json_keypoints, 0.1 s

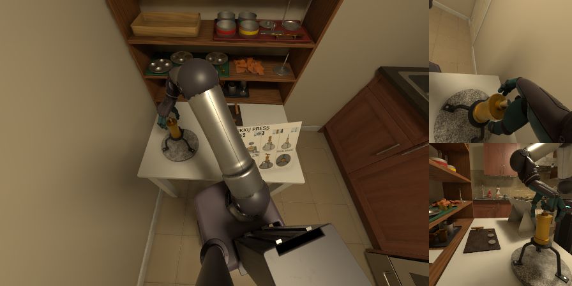R 543 201 240, 0 0 -100, -50 86 0, 69, tips 15 5 125, 24 89 126, 6 89 126, -10 40 66, -21 39 60. Base. Camera 8 134 835, 49 -16 -86, -31 -95 0
{"arm": {"points": [543.0, 200.6, 359.8, 566.0, 162.0, 239.9, 520.9, 239.1, 239.7], "thumb": [15.1, 4.9, 124.5], "index": [24.2, 89.0, 125.6], "middle": [6.5, 89.3, 125.9], "ring": [-9.9, 40.1, 65.8], "little": [-21.0, 38.8, 59.7]}, "base": [0.0, 0.0, 0.000]}

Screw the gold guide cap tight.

{"arm": {"points": [542.6, 199.0, 360.5, 566.3, 161.4, 240.4, 518.6, 236.6, 240.5], "thumb": [15.0, 5.2, 124.5], "index": [24.2, 89.4, 125.6], "middle": [6.5, 89.7, 125.9], "ring": [-9.9, 40.2, 65.9], "little": [-20.8, 38.7, 59.7]}}
